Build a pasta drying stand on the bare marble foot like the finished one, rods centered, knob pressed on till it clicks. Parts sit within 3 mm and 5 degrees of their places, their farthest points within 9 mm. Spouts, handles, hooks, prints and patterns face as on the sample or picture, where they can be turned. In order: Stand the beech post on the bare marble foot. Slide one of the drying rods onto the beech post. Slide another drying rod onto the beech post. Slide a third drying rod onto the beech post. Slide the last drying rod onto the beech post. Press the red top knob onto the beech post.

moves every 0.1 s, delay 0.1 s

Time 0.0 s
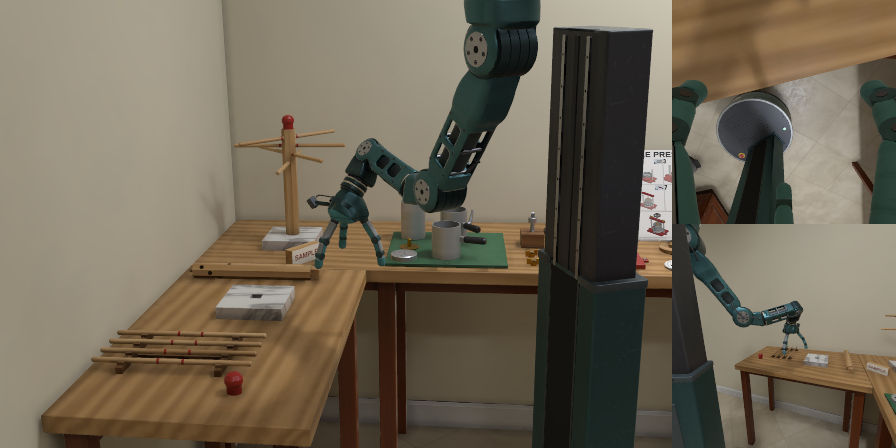C515 R503642720496600505580500560148t500416653i573542653m427542653e550592670

hold
B500500498
B500500491
B500500481
B500500471
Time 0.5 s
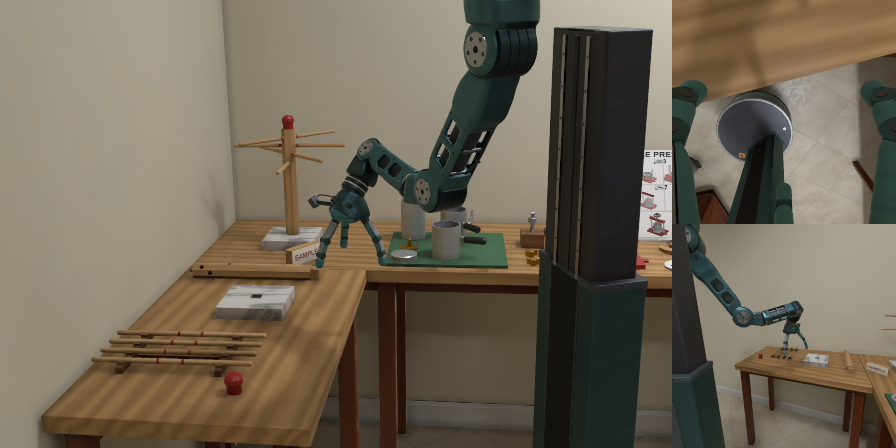C515 R505642722496600505581500558148t500416653i573542653m427542653e551592671

R501500501 B500500463
B500500455
B500500447
B500500440
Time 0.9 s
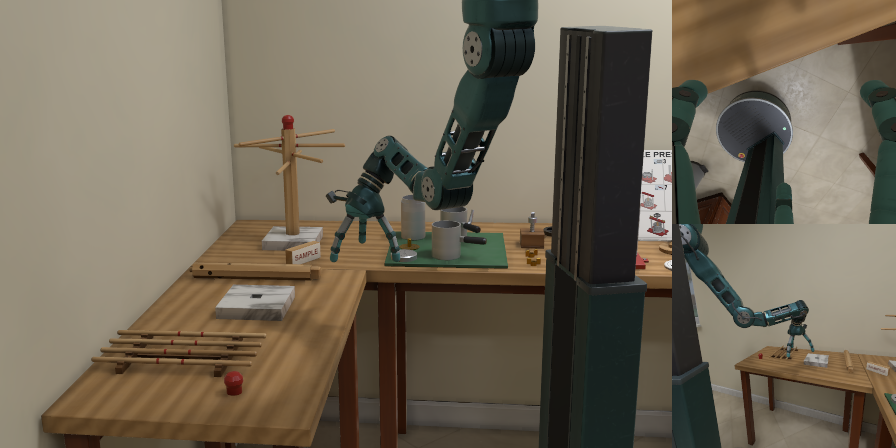C515 R517642733497600506588500548148t500416653i573542653m427542653e556592676

B500500434
R501500500 B500500429
B500500425
B500500421
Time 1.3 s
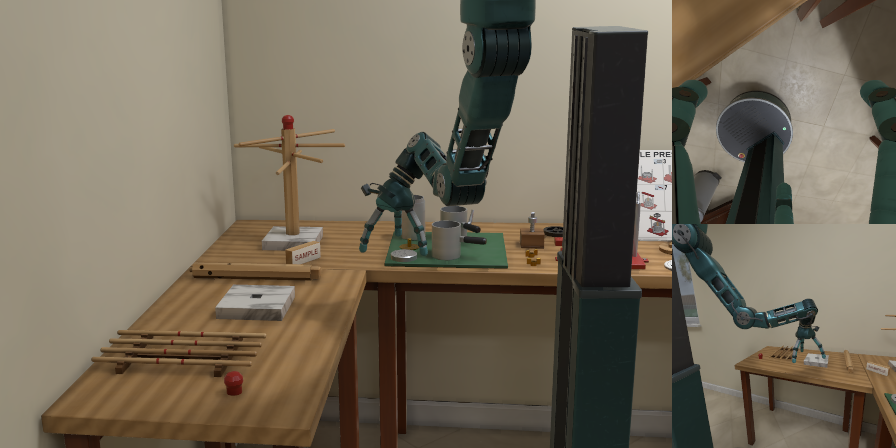C515 R539642746498600506596500528148t500416653i573542653m427542653e566592682

B500500418
B500500416
B500500415
B500500416
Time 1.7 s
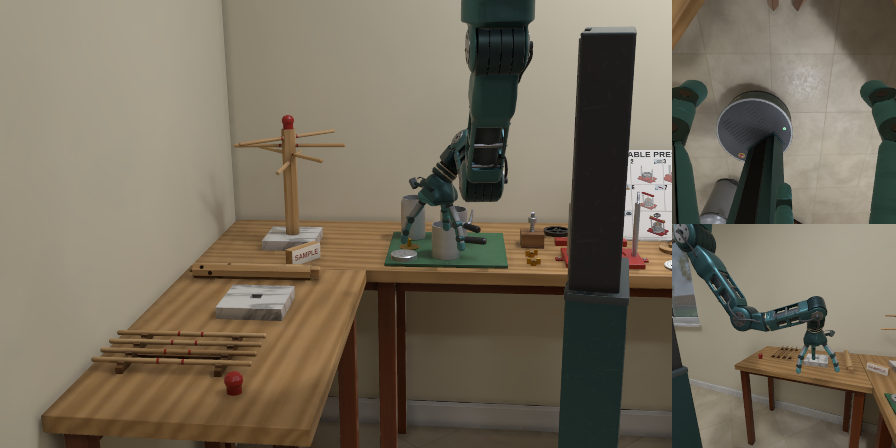C515 R568643755500600506600500504148t500416653i573542653m427542653e578592687

B500500418
B500500421
B500500425
B500500430
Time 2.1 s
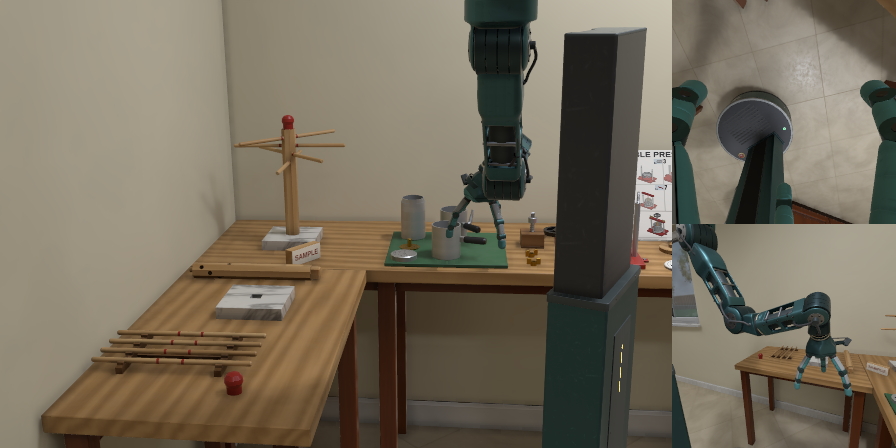C515 R596643758501600506598500481148t500416653i573542653m427542653e591592689

B500500435
B500500441
B500500448
B500500456
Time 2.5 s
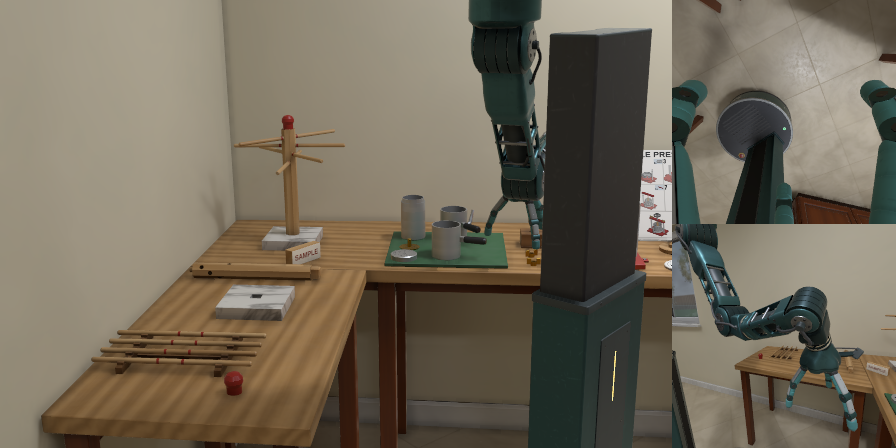C515 R618643755502600506593500464148t500416653i573542653m427542653e600592688

R499500500 B500500465
B500500474
B500500483
R499499501
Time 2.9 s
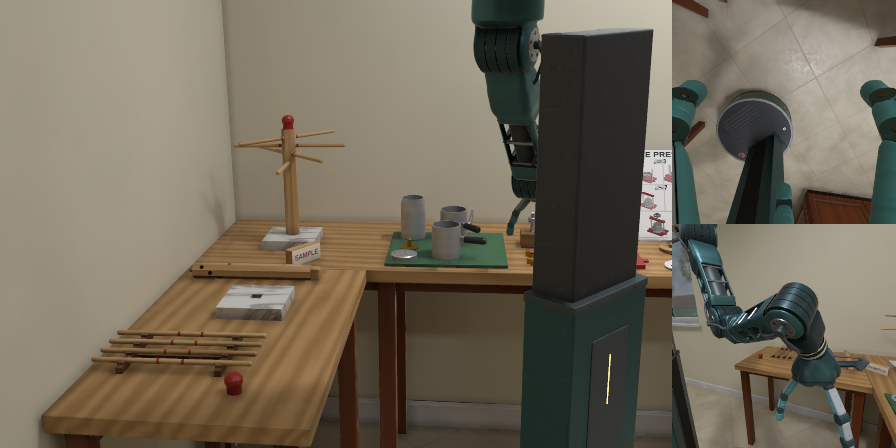C515 R628643752503600506590500456148t500416653i573542653m427542653e605592687

B504500499
R499500500 B514500501
B526500501
B538500501
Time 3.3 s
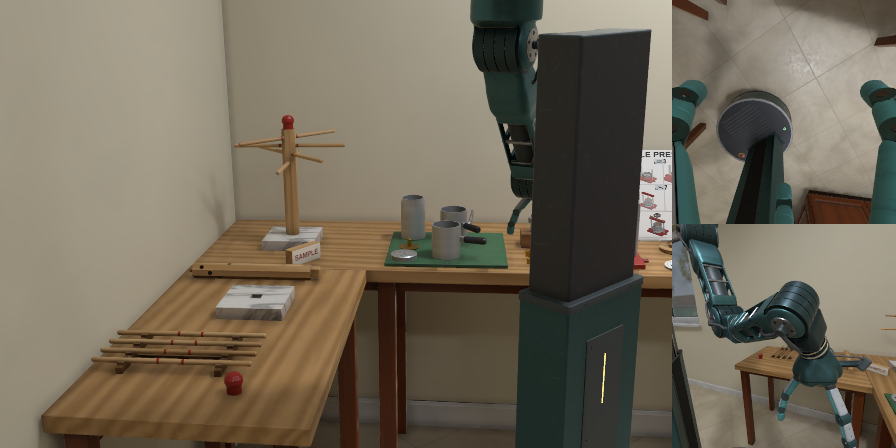C515 R625642755502600506590501456148t500416653i573542653m427542653e601592691

B547500501
B555500501
B561500501
B566500501
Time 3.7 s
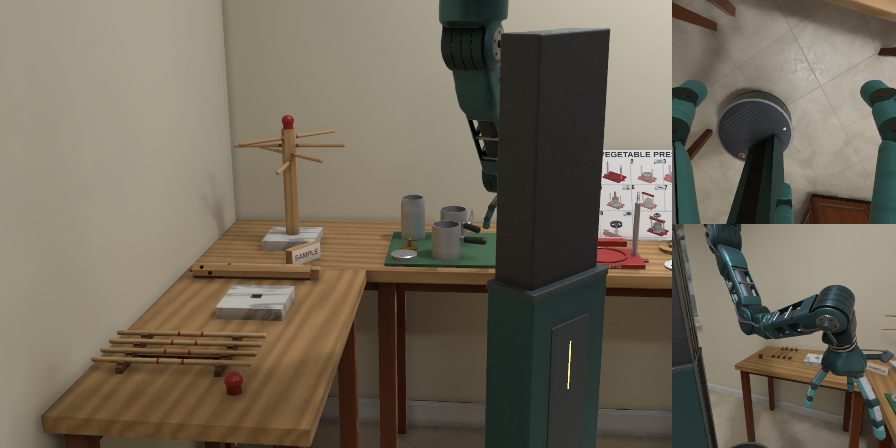C515 R608642777503600506590500456148t500416653i573542653m427542653e587592709

B567500500
B567500500
B564500501
B559500501
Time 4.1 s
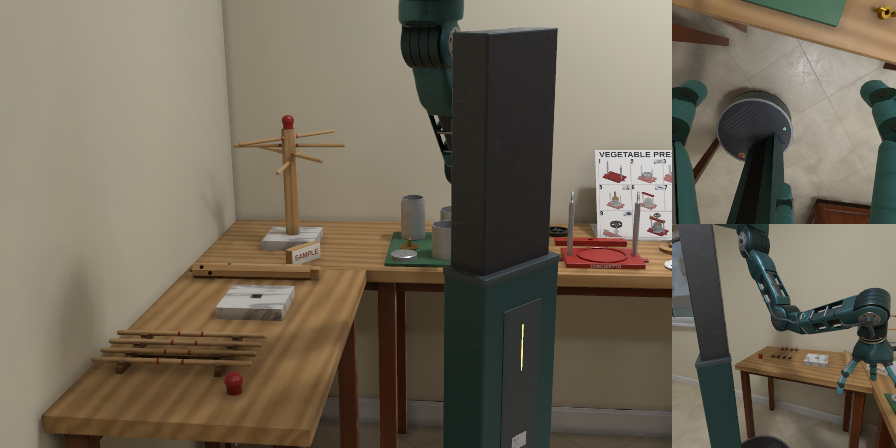C515 R592643796503600506590500456148t500416653i573542653m427542653e569592731

B552500501
B543500501
B534500501
B522500500
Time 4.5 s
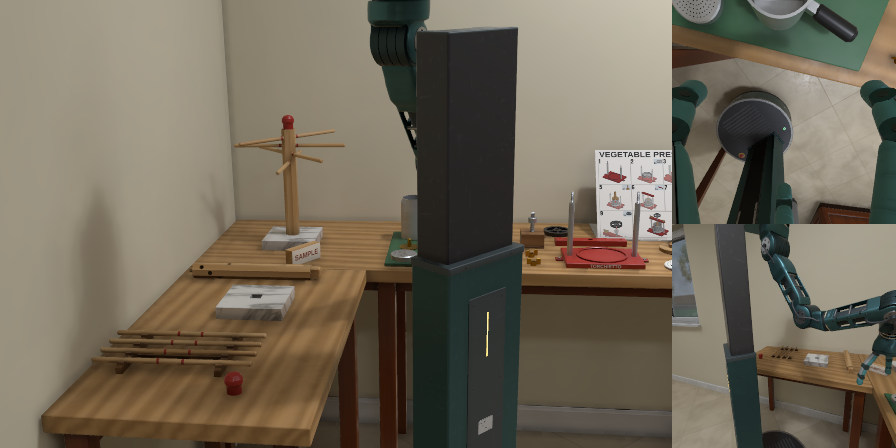C515 R580643812503600506590500456148t500416653i573542653m427542653e557592746

B510500500
hold
hold
hold
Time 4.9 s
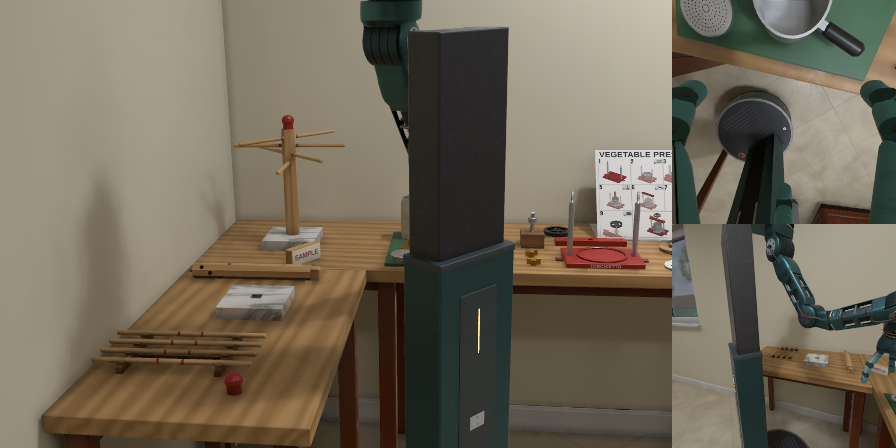C515 R579642813503600506590500456148t500416653i573542653m427542653e556592748

hold
hold
R492501503502496496500t500502500i499499500m501499500
R486501503505490492500t500507500i494497500m506497500
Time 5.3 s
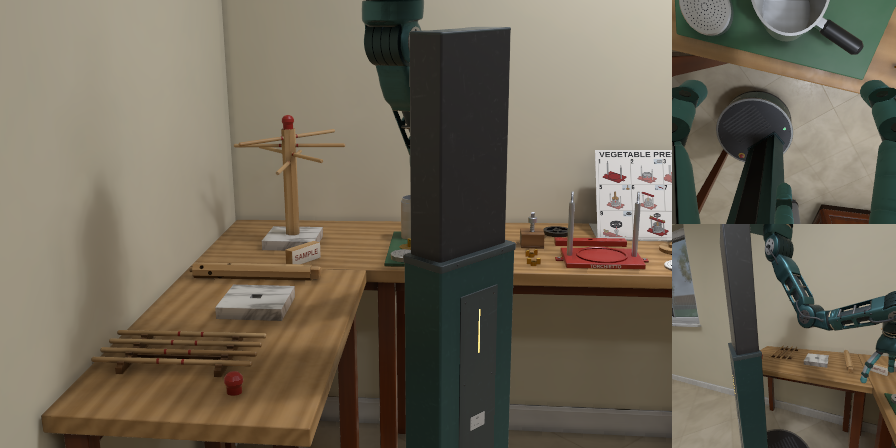C515 R578643814505600507591499458148t500416653i572542653m428542653e555593747

R478501503508484488500t500512500i490494500m510494500
R472500504509480485500t500511500i490494500m510494500
R469500504509477483500t500508500i491495500m509495500
R468500505509476483500t500505500i491495500m509495500
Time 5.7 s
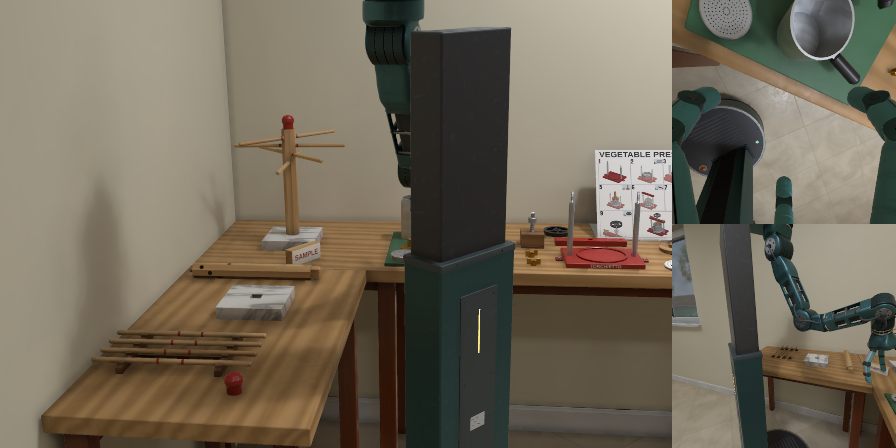C515 R567643815520595523597483484123t500430653i560535653m440535653e545598741

R469500504508475484500t500504500i491495500m509495500
R470499503507475485500t500506500i491495500m509495500
R471498502506475485500t500507500i491495500m509495500
R471498502505475485500t500508500i496498500m504498500
